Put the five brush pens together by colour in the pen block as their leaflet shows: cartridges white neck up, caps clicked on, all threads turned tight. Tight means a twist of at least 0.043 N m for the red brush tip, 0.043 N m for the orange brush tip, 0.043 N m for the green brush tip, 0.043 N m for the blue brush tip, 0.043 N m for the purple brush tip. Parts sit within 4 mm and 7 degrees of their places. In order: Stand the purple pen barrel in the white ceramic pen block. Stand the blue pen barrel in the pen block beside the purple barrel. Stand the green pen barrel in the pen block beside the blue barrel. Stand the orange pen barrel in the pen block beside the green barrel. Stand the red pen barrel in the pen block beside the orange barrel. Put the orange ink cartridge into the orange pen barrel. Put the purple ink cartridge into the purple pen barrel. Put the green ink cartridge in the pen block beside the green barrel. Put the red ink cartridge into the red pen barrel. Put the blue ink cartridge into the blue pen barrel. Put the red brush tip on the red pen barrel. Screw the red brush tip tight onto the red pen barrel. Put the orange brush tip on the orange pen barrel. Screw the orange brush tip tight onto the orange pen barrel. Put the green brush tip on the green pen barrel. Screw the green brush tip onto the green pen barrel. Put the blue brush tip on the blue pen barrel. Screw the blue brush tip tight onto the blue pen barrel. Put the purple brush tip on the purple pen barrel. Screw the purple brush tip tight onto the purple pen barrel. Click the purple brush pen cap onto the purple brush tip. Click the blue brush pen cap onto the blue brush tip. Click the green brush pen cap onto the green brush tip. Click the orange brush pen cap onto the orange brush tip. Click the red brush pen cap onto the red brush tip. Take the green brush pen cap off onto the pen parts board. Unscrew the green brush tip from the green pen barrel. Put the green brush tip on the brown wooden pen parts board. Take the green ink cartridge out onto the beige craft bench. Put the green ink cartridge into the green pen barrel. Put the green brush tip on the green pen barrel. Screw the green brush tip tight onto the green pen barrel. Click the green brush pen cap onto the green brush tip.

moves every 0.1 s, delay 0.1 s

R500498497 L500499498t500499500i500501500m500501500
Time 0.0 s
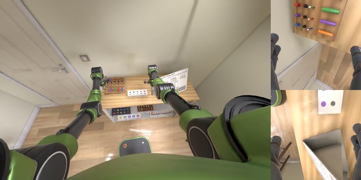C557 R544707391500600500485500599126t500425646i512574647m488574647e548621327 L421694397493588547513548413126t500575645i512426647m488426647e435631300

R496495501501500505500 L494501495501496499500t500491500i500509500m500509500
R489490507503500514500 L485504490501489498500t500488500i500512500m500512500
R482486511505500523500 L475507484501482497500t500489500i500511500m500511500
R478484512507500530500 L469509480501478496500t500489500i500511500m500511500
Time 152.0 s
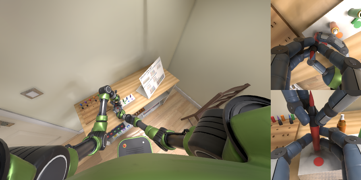C557 R452718345448511584585500553008t500487645i512512646m488512646e544655263 L452707346487599503597514480004t500511644i512490646m488489646e444653262

L500498499499507500500t500502500i500498500m500498500
L499498500500495500500t500503500i500497500m500497500
L499499501500474500500t500504500i500496500m500496500
L500499501501455501500t500506500i500495500m500494500
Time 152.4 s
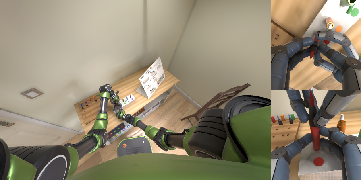C557 R452718345448511584585500553008t500487645i512512646m488512646e544655263 L452707346488599504592513463009t500513644i512487646m488487646e444652264

L501500500501442501500t500505501
L501500500501439500500i500497500
L500499500502438500500
L500499500502438500500t500497501i500503501m500503501
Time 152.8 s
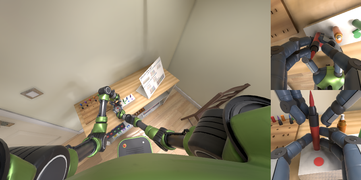C557 R452718345448511584585500553008t500487645i512512646m488512646e544655263 L452707347486599496596514525020t500519645i512482646m488482646e444654258

L500499500502438500500t500496500
L500499501502441500500t500495500i500505500m500504500
L501500501502457500500t500495500i500506500m500506500
L501499502502475501500t500495500m500506500
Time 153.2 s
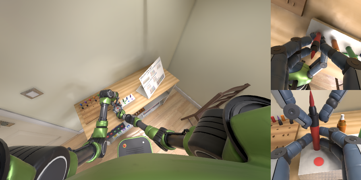C557 R452718345448511584585500553008t500487645i512512646m488512646e544655263 L451707347492599489551514585014t500516645i512485647m488484647e445655252

L501500501501490501500t500498499i500502499m500502499
Lt500495498i500504498m500504498
Lt500493497i500507497m500505497
hold
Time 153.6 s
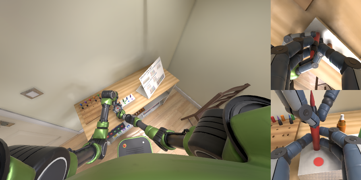C557 R452718346448511584585500553008t500487645i512512646m488512646e544655263 L452707348494599489531513594007t500512645i512488647m488488646e445655251

Lt500494497i500507497m500506498
Lt500494497m500506498
L501499499500503500500
L501499499500509500500t500493498i500507498m500506498
L501499498499526500500
L502499498499545500500t500493497m500506498
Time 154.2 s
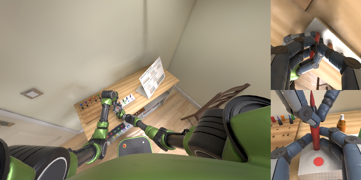C557 R452718345448511584585500553008t500487645i512512646m488512646e544655263 L452707348494599489535513593004t500510644i512489646m488489646e445655251

L502499497499557499500t500492497i500508497m500507498
L502499498499561499500t500491496m500508497
L502499498499562499500t500490496i500510496m500508497
L502499498499563499500
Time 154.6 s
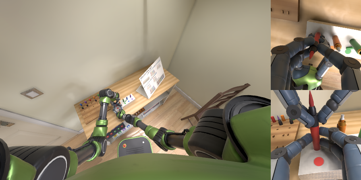C557 R452718345448511584585500553008t500487645i512512646m488512646e544655263 L452707347488599493583514555004t500510644i512489646m488490646e445655255

L501499497499563499500
L500498497499559499500t500491496i500508497
L500498497499543499500t500495497i500504497m500503498
L500498499499525500500t500504500i500498499m500495501
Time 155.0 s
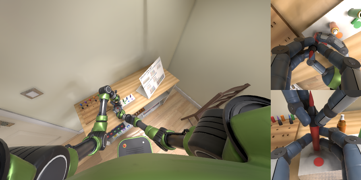C557 R452718345448511585585500553008t500487645i512512646m488511646e544655263 L452707346487599503597513481002t500510644i512489647m488492645e444653262

L500499500499508500500t500510502i500494500m500489502
L499498501500495501500t500510502i500494500m500488502
L499498501500474501500m500489502
L499499501501455501500t500503500i500498500m500495501
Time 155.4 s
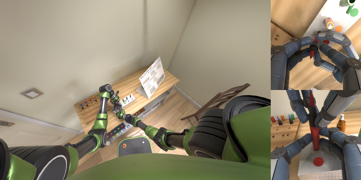C557 R452718345448511584585500553008t500487645i512512646m488511646e544655263 L452707346488599504592513463016t500517645i512483647m488484646e444652264

L500500501501442500500m500499500
L501500500502438500500
L501499500502438500500m500501500
L500499500502438500500t500497500i500503500m500504500
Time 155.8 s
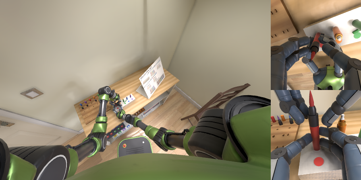C557 R452718345448511584585500553008t500487645i512512646m488511646e544655263 L452707347487599496596514525022t500520646i512481647m488480647e444654258

L500499500502438500500t500496499i500503499m500503499
L500499501502441500500t500497500i500503500m500504500
L501500501502457500500t500495500i500505500m500505500
L501499501502475500500
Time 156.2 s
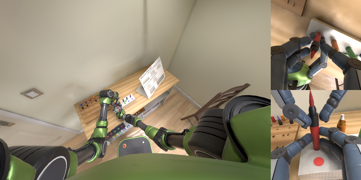C557 R452718345448511584585500553008t500487645i512512646m488511646e544655263 L451707347492599489551514585016t500517645i512484646m488483646e445655252

Rt500524487i500482492 L501500500t500495500i500505500m500505500
L501500499500497501500t500495500i500501500m500506500
Lt500495500m500506500
L500499499t500498499i500503499m500502499
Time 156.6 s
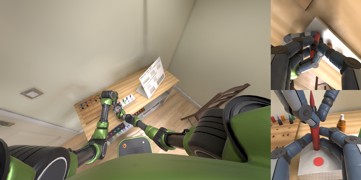C557 R452718346448511584585500553008t500487645i512512646m488512646e544655263 L452707348495599489531512594007t500512645i512487647m488488647e445655251

Lt500495497i500508497m500505497
L500500499500502500500t500492496i500509497m500507496
L501500499500510500500
L501499499500521500500
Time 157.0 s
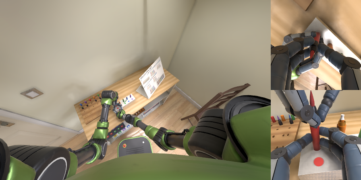C557 R452718345448511584585500553008t500487645i512512646m488512646e544655263 L452707348494599489532513594004t500511645i512489646m488490646e445655251

L502499499499534500500
L502499498499544499500
L502499498499549499500
L502499498500549499500
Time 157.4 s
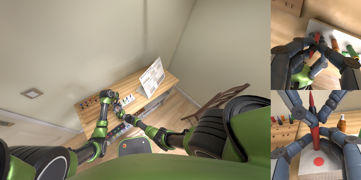C557 R452718345448511584585500553008t500487645i512512646m488512646e544655263 L452707347490599491569514571003t500510645i512488647m488491646e445655253

L501499498500543499500t500491496i500509496m500505498
L501498498499535500500t500490496i500511496
L501498499499521500500t500492497m500502500
L501498499500510500500t500491496i500512495
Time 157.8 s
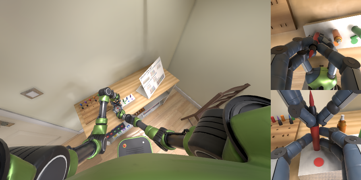C557 R452718346448511585585500553008t500487645i512512646m488512646e544655263 L452707347487599497595514528001t500509644i512487647m488495645e445654257

Lt500490495i500514494m500502499
L500499499
Lt500489495i500515494m500503499
L500499500499503500500m500502499
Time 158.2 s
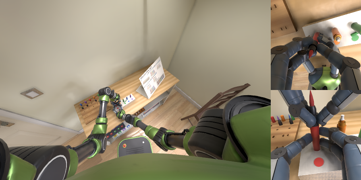C557 R452718346448511585585500553008t500487645i512512646m488512646e544655263 L452707347487599498596513524001t500509644i512487647m488495645e445654258

L500499499499517500500
L500499498499532500500
L500498497500543500500
L500498497499545500500i500516493m500500501
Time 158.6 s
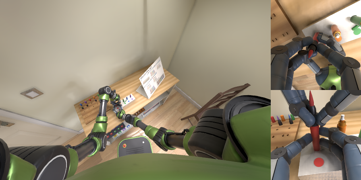C557 R452718346448511585585500552008t500487645i512512646m488511646e544655263 L452707347486599500599514499000t500509644i512487648m488497644e444654260

L501499498499535500500
Rt500519491i500486494m500485493 L501498499499522500500t500493497i500510496m500501499
Rt500506497i500495498m500495498 Lt500498499i500503499m500500499
Rt500499500i500501500m500501500 L500498499500504500500t500501500i500499500m500498500
